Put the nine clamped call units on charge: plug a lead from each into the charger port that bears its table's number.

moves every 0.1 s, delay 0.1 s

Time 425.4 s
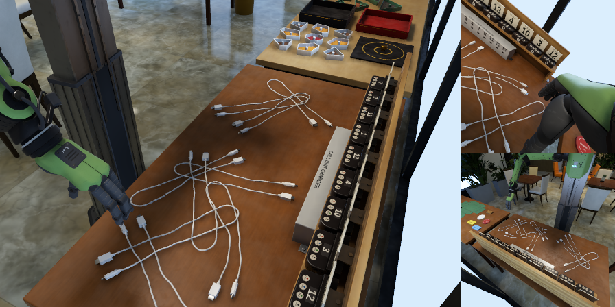C541 R438628361500600500594500466096t515488623i521606624m504606625r487607622e379523396

hold
Rm500498500
Ri498500500m500481499r500489501
Ri496500500m500456485r500458494
Ri495500500m502445462r502437467
Rm502459456r503449447
Ri498500500m502482469r502477457
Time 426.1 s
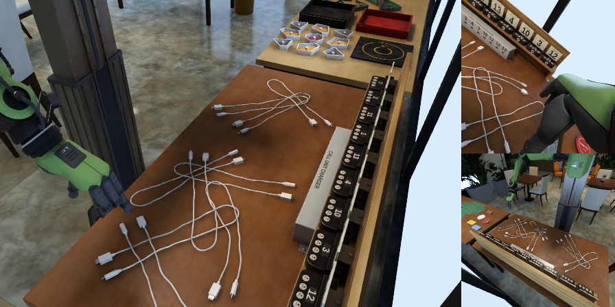C541 R438628361500600500594500466076t515488623i517605624m505553599r488550603e379523396

Rr501496479
Rm500499494r500499493
Rt500501500i500499500m500500495r500500495
Rt500509501i500491501
Rt500513501i500489501r500501498
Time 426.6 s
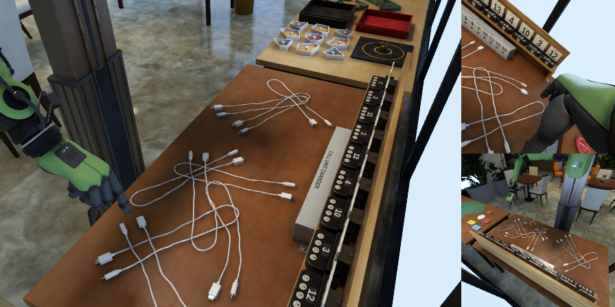C541 R438628361500600500594500466070t515489623i516604624m506544575r490539567e379523396

Rt500514499i499485495
Rt500512493i500486489
Rt500513486i501486483
Rt500511485i501489488
Rt501512489i501490494
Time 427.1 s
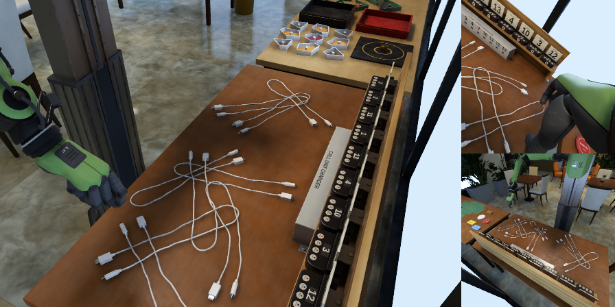C541 R438628361500600500594500466035t516511614i516579611m506544574r490540566e379523396

Rt501512495i501490499
Rt501509498i500494500
Rt501503499i501496500
hold
hold
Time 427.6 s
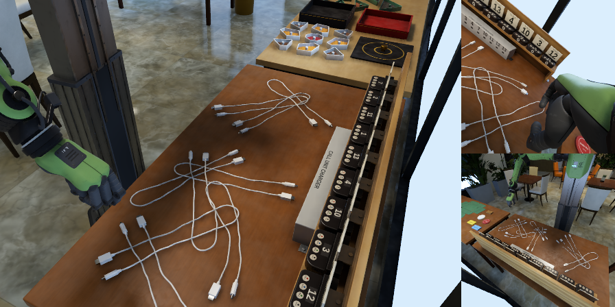C541 R438628361500600500594500466017t517524607i517569608m506544574r490540566e379523396

Rt500501500
Ri500497499
Rt500502500i499500500
hold
Rt500501500
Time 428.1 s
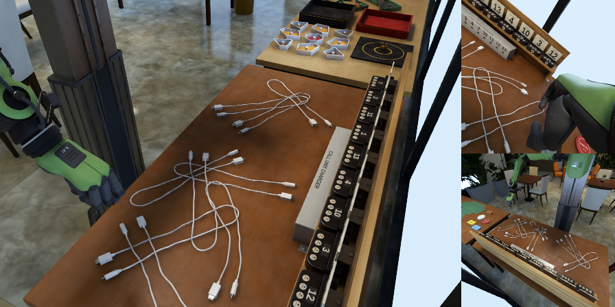C541 R438628361500600500594500466015t517525606i517567608m506544574r490540566e379523396

hold
hold
B500500501
B497500508
B491500520
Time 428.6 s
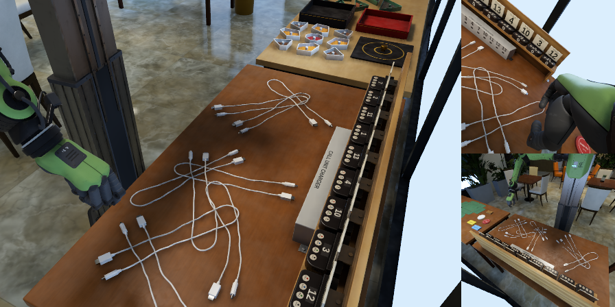C541 R438628361500600500594500466015t517526606i517568608m506544574r490540566e379523396

R500499501 B484500534
R500499502 B479499546
B474499558
R501499501 B470498566
B467498573
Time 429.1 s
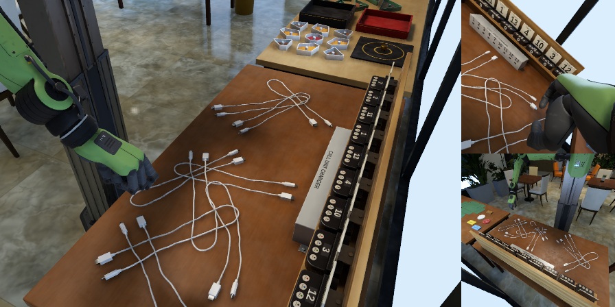C541 R453628371500600500598500481015t517526606i517568608m506544574r490540566e388523396

B466498577
B465497578
R500500501 B465497579
B466497574
R500500500 B469498567
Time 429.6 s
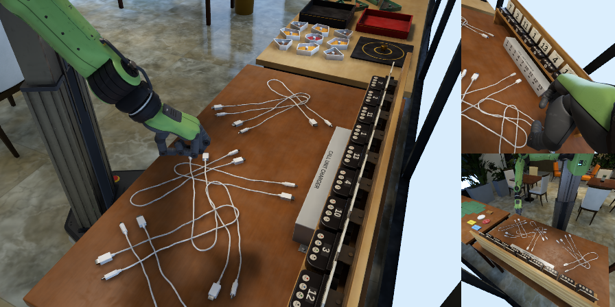C541 R476628395500600500600500509015t517526606i517568608m506544574r490540566e406523400

B472498560
B477499551
B482499540
R500501499 B488499527
B494499514
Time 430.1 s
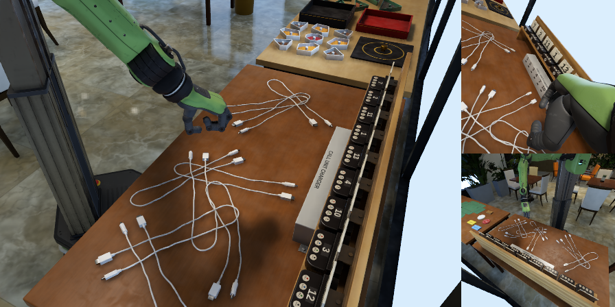C541 R486628413500600500596500527015t517526606i517568608m506544574r490540566e418523407

R500501499 B503500507
B515500513
B529500525
R505501503 B542501538
B552502549
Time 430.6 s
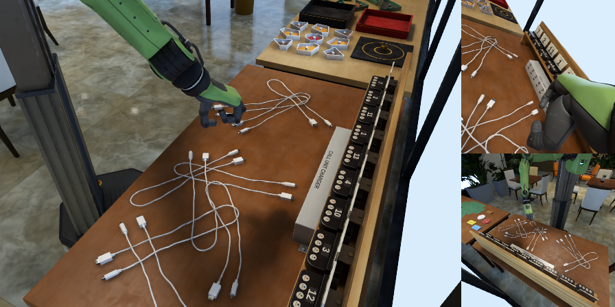C541 R498628422501600501594499533015t517526606i517568608m506544574r490540566e427524411

R505500504 B559503556
B564503557
B565503557
B563503555
B557503552
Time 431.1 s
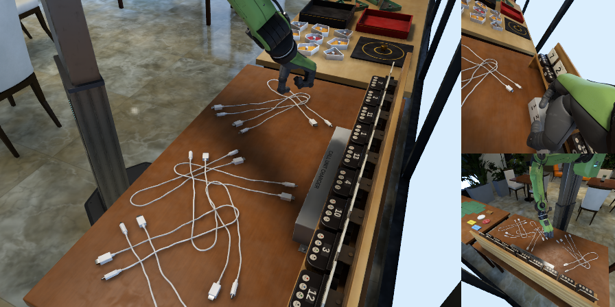C541 R546628464500600500586500551015t517526606i517568608m506544574r490540566e476523437

B548502544
B537502533
B524501520
R496498497 B511501508
R496499496
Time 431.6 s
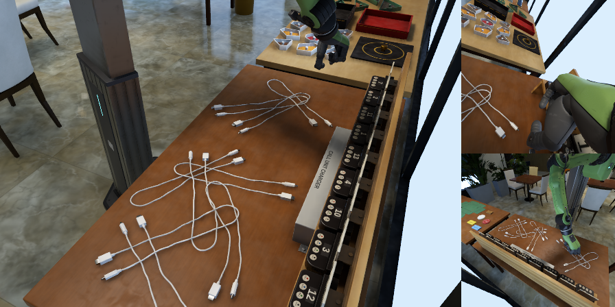C541 R571628495499600500579501562015t517526606i517568608m506544574r490540566e509523463

hold
hold
hold
hold
hold
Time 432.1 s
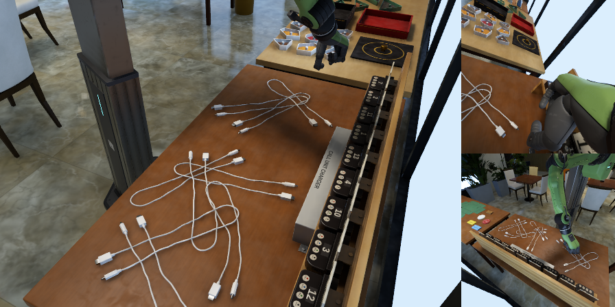C541 R570628494500600500579500561015t517526606i517568608m506544574r490540566e509523463

hold
hold
R500501500 B500500500
R500507501e500507500
R500514501e500514500
